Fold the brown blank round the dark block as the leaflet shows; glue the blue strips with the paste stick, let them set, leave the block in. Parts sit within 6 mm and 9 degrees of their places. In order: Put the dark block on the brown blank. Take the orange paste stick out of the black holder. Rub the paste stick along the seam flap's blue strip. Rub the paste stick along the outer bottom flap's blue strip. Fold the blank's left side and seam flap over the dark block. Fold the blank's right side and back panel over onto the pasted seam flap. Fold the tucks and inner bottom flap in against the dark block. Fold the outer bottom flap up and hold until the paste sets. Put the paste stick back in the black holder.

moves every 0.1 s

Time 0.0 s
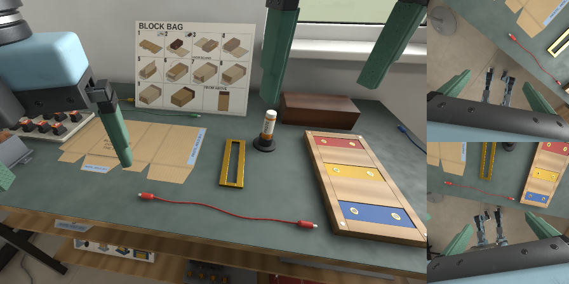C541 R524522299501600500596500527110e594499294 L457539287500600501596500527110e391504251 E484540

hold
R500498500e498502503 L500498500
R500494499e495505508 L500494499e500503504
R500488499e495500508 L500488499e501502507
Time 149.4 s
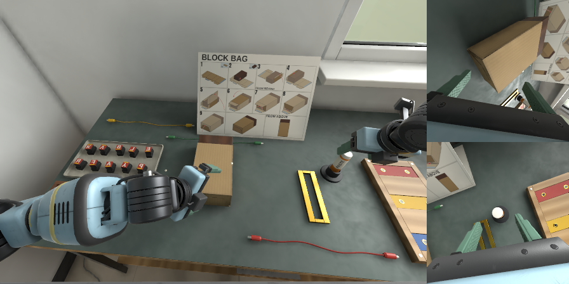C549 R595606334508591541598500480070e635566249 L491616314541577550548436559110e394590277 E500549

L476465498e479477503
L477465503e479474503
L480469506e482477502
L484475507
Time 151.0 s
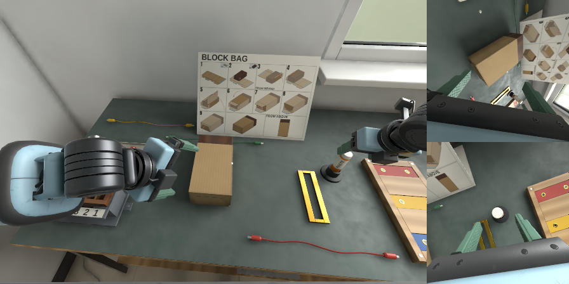C549 R595606334508591541598500480070e635566249 L478596316541577550548436559110e383577278 E500549

done
